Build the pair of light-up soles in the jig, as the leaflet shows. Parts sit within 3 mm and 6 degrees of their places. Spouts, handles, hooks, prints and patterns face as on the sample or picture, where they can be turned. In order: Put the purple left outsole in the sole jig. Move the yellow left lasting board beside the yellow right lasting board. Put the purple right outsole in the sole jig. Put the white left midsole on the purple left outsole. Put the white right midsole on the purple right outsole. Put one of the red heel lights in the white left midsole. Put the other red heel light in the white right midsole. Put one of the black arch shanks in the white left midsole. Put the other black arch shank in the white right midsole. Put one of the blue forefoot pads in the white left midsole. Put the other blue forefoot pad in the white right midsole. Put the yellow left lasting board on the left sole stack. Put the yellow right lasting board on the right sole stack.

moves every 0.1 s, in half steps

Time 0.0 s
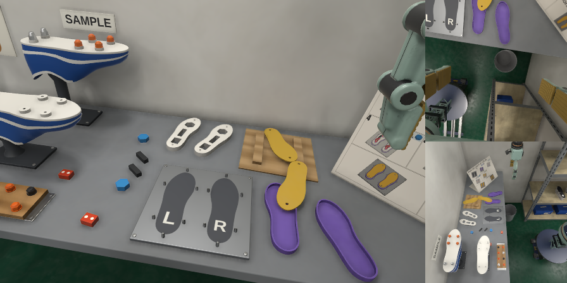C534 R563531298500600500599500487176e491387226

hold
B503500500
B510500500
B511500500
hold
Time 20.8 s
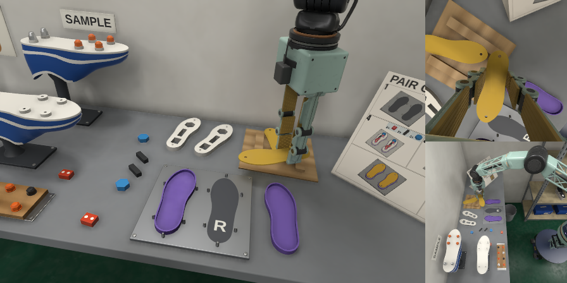C534 R550591385504600501517500401045e494456290

R478498516503576504500
R478500516503576504500
R478500516503578504500
R478502516503578504500
R478504516502576502500
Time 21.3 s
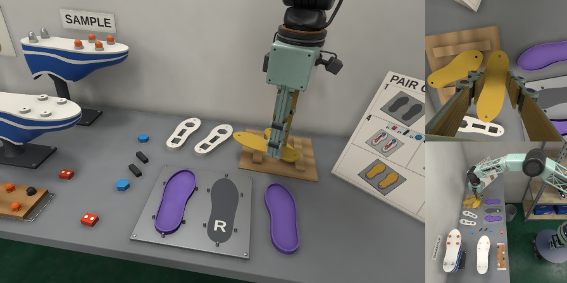C534 R544591389502600500448502415045e492459293

R478506516502576502500
R478508516502576502500
R480510515503578504500
R482512513501576504500
R486520512500572502500
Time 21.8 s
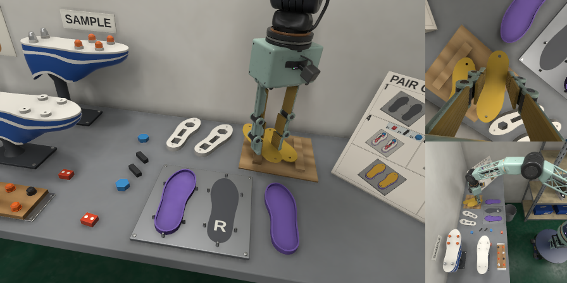C534 R539594393501600500405501469045e489462295

R485526510500562502500
R489530508500544502500
R495528505502524502500
R496522503502510500500
R498514500
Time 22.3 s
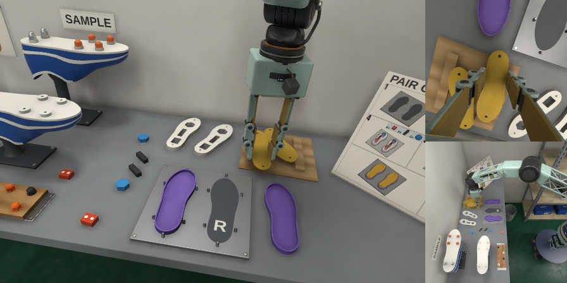C534 R537601394500600500400500497045e489468297

hold
hold
R500504500
R500510498498502500500
R500512498
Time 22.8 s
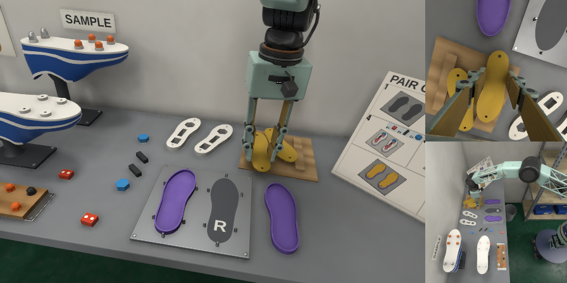C534 R537602394500600500400500498045e489468298

R500508500
hold
hold
hold
R500498500500500500510
R500500500500500500508
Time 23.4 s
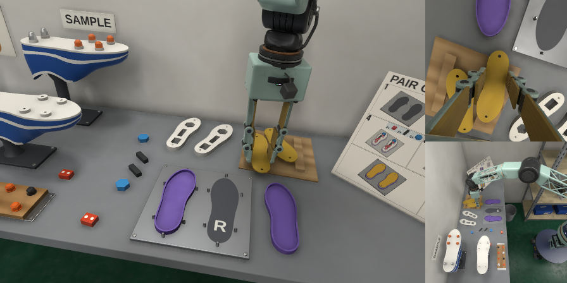C534 R537603394500600500400500498048e489469298

hold
hold
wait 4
R500496500
R500490500
R500478500
